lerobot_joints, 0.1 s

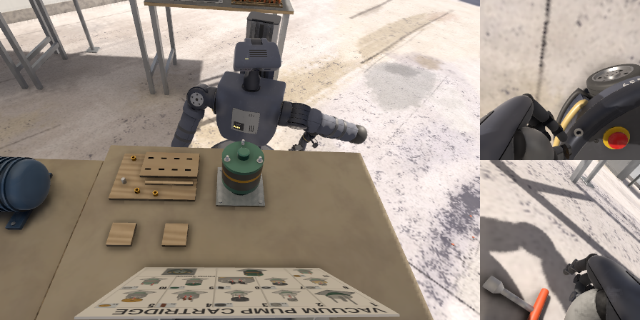R joints 22 20 -60 52 72 -21 -46, 458 -118 85, -1 1 -100, 64 77 0, 72, tips 15 -12 123, 15 106 123, 6 44 74, -10 40 66, -21 39 60. L joints -39 69 -97 104 -89 -49 -97, -162 252 298, 27 -84 -47, 15 -45 88, 0, tips 15 -38 124, 16 -56 125, 7 -43 74, -10 -40 67, -21 -39 60. Torso joints 268. Base. Camera 1024 144 1490, -65 -11 -75, -23 97 6
{"right_j1.pos": 22.1, "right_j2.pos": 20.5, "right_j3.pos": -59.7, "right_j4.pos": 52.0, "right_j5.pos": 71.7, "right_j6.pos": -20.6, "right_j7.pos": -46.1, "right_grip.pos": 75, "right_thumb_x.pos": 15.1, "right_thumb_y.pos": -11.9, "right_thumb_z.pos": 123.1, "right_index_x.pos": 15.3, "right_index_y.pos": 106.0, "right_index_z.pos": 123.4, "right_middle_x.pos": 5.9, "right_middle_y.pos": 43.7, "right_middle_z.pos": 74.2, "right_ring_x.pos": -9.8, "right_ring_y.pos": 39.9, "right_ring_z.pos": 66.3, "right_little_x.pos": -21.3, "right_little_y.pos": 38.6, "right_little_z.pos": 60.1, "left_j1.pos": -39.5, "left_j2.pos": 68.8, "left_j3.pos": -96.6, "left_j4.pos": 104.1, "left_j5.pos": -89.0, "left_j6.pos": -48.9, "left_j7.pos": -97.5, "left_grip.pos": 0, "left_thumb_x.pos": 15.1, "left_thumb_y.pos": -38.0, "left_thumb_z.pos": 124.4, "left_index_x.pos": 16.4, "left_index_y.pos": -56.1, "left_index_z.pos": 125.5, "left_middle_x.pos": 6.6, "left_middle_y.pos": -43.4, "left_middle_z.pos": 74.4, "left_ring_x.pos": -9.9, "left_ring_y.pos": -40.3, "left_ring_z.pos": 66.5, "left_little_x.pos": -21.2, "left_little_y.pos": -39.1, "left_little_z.pos": 59.7, "t1.pos": 267.8, "forward.pos": 0.0, "left.pos": 0.0, "turn_left.pos": 0.0}

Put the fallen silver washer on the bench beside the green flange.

{"right_j1.pos": 22.0, "right_j2.pos": 20.9, "right_j3.pos": -59.9, "right_j4.pos": 53.0, "right_j5.pos": 70.7, "right_j6.pos": -20.8, "right_j7.pos": -44.7, "right_grip.pos": 74, "right_thumb_x.pos": 15.2, "right_thumb_y.pos": -12.0, "right_thumb_z.pos": 123.2, "right_index_x.pos": 15.2, "right_index_y.pos": 106.0, "right_index_z.pos": 123.4, "right_middle_x.pos": 5.9, "right_middle_y.pos": 43.7, "right_middle_z.pos": 74.1, "right_ring_x.pos": -9.8, "right_ring_y.pos": 39.8, "right_ring_z.pos": 66.2, "right_little_x.pos": -21.0, "right_little_y.pos": 38.7, "right_little_z.pos": 60.0, "left_j1.pos": -39.9, "left_j2.pos": 69.1, "left_j3.pos": -96.5, "left_j4.pos": 104.4, "left_j5.pos": -89.1, "left_j6.pos": -49.0, "left_j7.pos": -97.6, "left_grip.pos": 0, "left_thumb_x.pos": 15.2, "left_thumb_y.pos": -38.0, "left_thumb_z.pos": 124.4, "left_index_x.pos": 16.3, "left_index_y.pos": -55.6, "left_index_z.pos": 125.5, "left_middle_x.pos": 6.6, "left_middle_y.pos": -43.3, "left_middle_z.pos": 74.4, "left_ring_x.pos": -9.9, "left_ring_y.pos": -40.2, "left_ring_z.pos": 66.8, "left_little_x.pos": -21.0, "left_little_y.pos": -39.1, "left_little_z.pos": 59.7, "t1.pos": 242.6, "forward.pos": 0.0, "left.pos": 0.0, "turn_left.pos": 0.0}
